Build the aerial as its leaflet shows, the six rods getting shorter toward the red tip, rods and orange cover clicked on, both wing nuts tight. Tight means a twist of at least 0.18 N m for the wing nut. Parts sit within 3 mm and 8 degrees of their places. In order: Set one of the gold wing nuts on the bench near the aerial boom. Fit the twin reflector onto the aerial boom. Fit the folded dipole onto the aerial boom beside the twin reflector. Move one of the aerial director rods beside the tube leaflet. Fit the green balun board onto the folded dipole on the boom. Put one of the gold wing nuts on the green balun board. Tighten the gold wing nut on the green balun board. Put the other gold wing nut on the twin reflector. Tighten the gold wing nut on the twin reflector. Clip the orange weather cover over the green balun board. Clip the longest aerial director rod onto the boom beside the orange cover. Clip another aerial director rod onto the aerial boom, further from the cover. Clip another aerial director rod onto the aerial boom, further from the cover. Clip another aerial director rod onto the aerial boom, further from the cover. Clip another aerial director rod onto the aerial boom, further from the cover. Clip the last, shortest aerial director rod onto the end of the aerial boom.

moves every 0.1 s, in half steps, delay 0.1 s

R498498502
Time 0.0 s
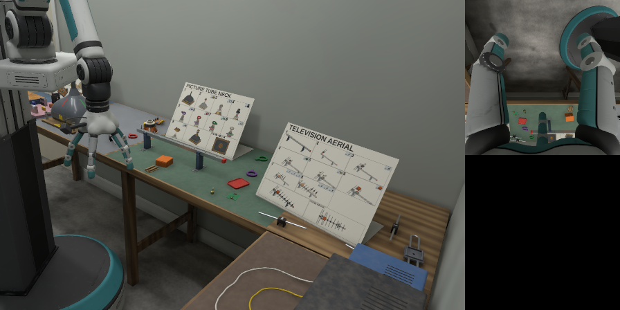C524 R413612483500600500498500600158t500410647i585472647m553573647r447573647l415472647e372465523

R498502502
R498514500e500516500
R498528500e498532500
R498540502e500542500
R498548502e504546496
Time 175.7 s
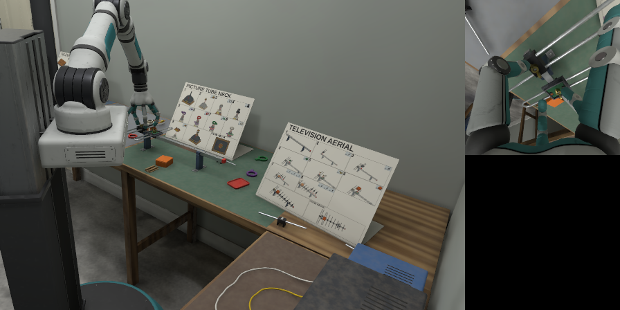C524 R407638640509599492582488443075t500454647i613463629m527537647r473537646l388464630e402515563

R510494503505502497500
R506492500t500508498
R504488499502504499500
R506482502
R506476502
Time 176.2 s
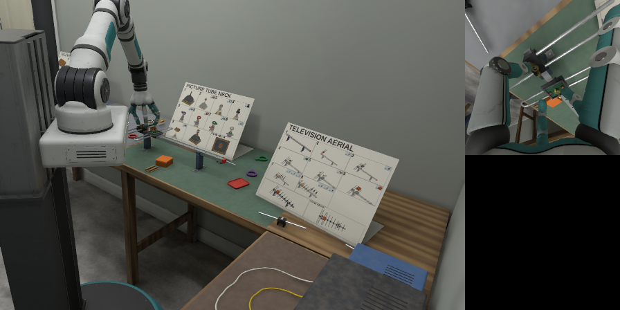C524 R408637640510599493583488445072t500459646i613463629m527537647r473537646l388464630e401514562

R504474501t500501500
R504480501t500499500
R501492496t500494501
hold
Rt500495501
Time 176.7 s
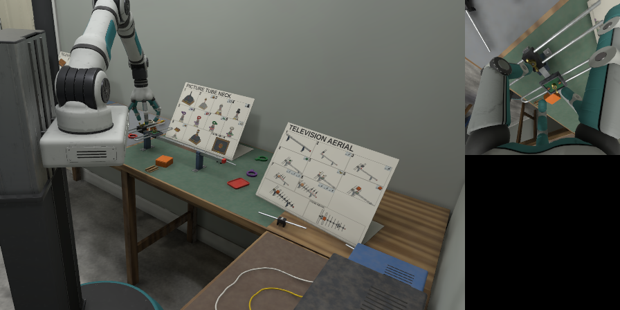C524 R408633640510599494582488443073t500457646i613463629m527537647r473537646l388464630e402511560

hold
hold
R501486498
R501474498
R501478498
hold
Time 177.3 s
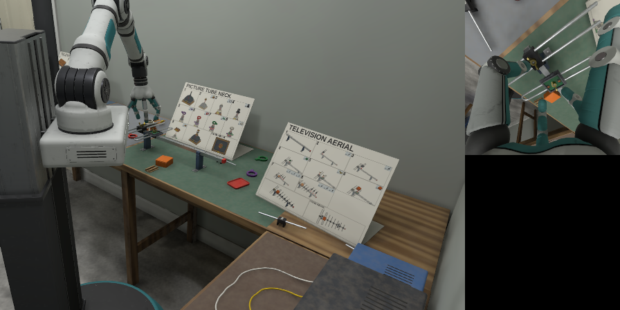C524 R408631640510599494582488443074t500455646i613463629m527537647r473537646l388464630e402510559

hold
hold
Rt500497501i498501501m501502501r499502501l500500499
R499498498t500487503i492503506m507511503r493511503l506502505
Rt500473503i483506512m517523503r483523503l516505511
Rt500466501i479507513m522531500r478531500l521507513
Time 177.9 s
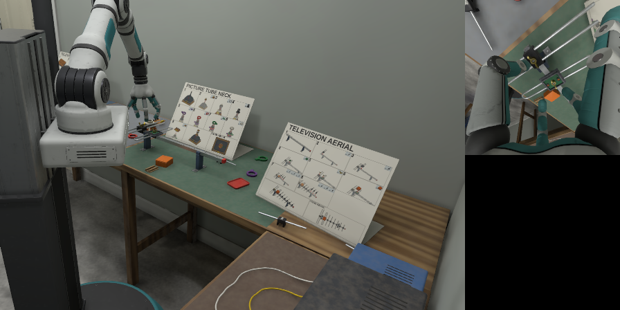C524 R408630640510599494582488443088t500447648i607465635m530542649r470542649l393465635e402510559

Rt500470498i482506509m520527497r480527497l518506509
Rl510503504
Rt500490498
hold
hold
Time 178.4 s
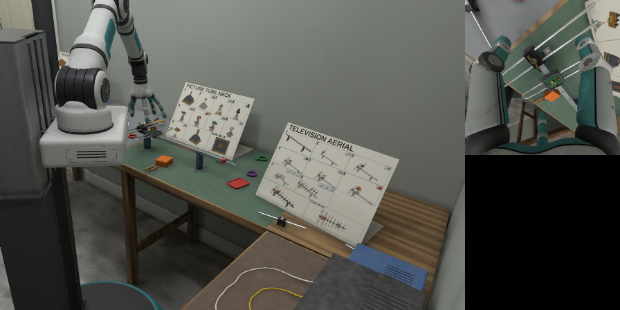C524 R408630640510599494582488443158t500411647i584473647m553573647r447573647l415472647e402510559

hold
R511500476502506501500t500505500i497501500m498497500r502497500l503501500
R525502451501512502500i495501500m497496500r503496500l505502500
R535502431501518502500i495501500r503496500
R543502421503526503500t500503500i497501500m498497500r502497500l503501500
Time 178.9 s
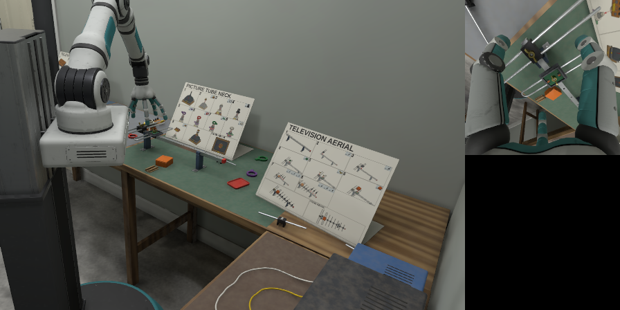C524 R411630633509599494578489438155t500415647i581474647m551569647r450569647l419474647e404504554

R544504415503530503500t500501500i497501501m498497501r502497501l502501501
R548504412503532503500t500505501i492503502m495493502r505493502l507502502
R548504412503534503500t500500499i500500499m500500499r500500499l501500500
R546504411503536503500t500501500i498501500m499499500r501499500l501500500
R546504411503536503500t500504501i495502501m497495501r504495501l506502501
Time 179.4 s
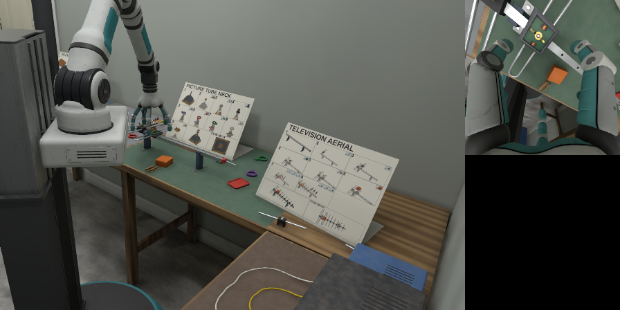C524 R424632610504600496556495417145t500418647i576475648m547565648r453565648l423475648e411493542

R545506413503536503500t500499499i503499499m501502499r499502499l498500498
R545512413503536503500t500499499
R542520417504534501500t500497499
R537538427504528501500l498499499
R531554440502524501500i501500500r499501500l499499500
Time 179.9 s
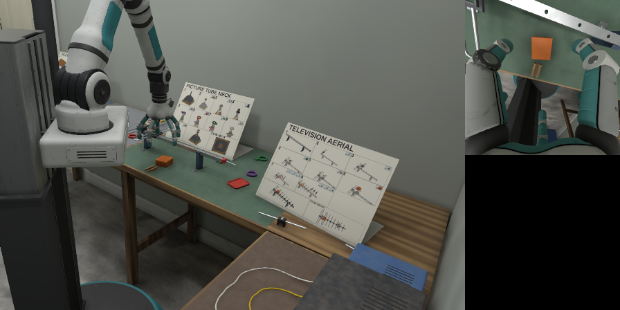C524 R436636586500600500525500403149t500417647i579474646m548567647r452566647l421475646e418489533

R518558462502518501500
R507552483502512499500
R502530494
R501510498
hold
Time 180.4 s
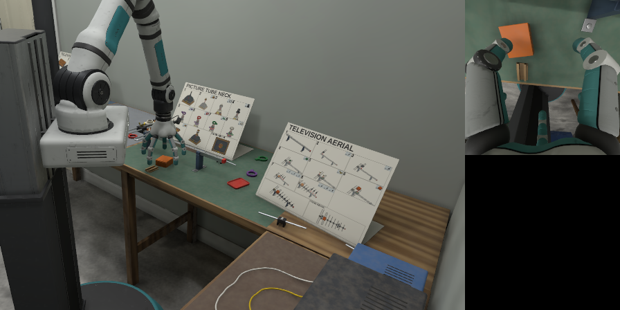C524 R440649580500600501513501401150t500417647i579474647m549567646r451567647l421474646e423494539

R498498499500500500500
R498498499
hold
hold
R499520498
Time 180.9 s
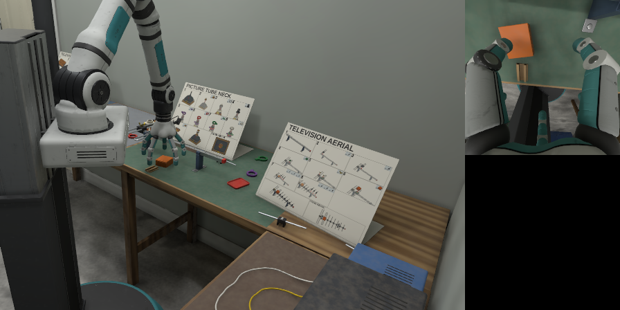C524 R440649580500600501513501401150t500417647i579474647m549567646r451567647l421474646e423494539

R499542496
R499546498
R499536498
R499522498
hold
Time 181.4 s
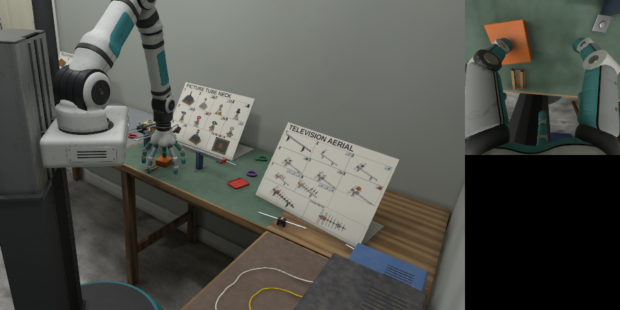C524 R439659580500600501513501401150t500417647i579474647m549567646r451567647l421474646e426501546

R499500498
hold
hold
hold
R504500493
R510500488
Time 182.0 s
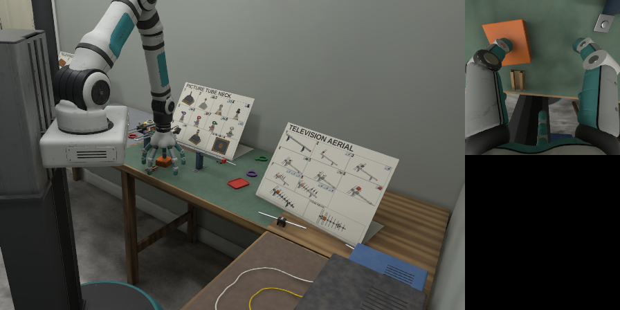C524 R440660579500600501513501401150t500417647i579474647m549567646r451567647l421474646e426501546

R515498486
R517498484t500501500
R518500482
R517500480
R517498480
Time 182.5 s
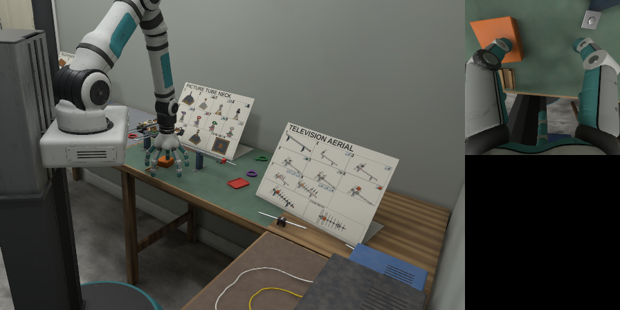C524 R444660575500600501513501401150t500416646i579474647m549567646r451567647l421474646e430501544

R517498480
R515500479
R515500477
R515498477
R513498477
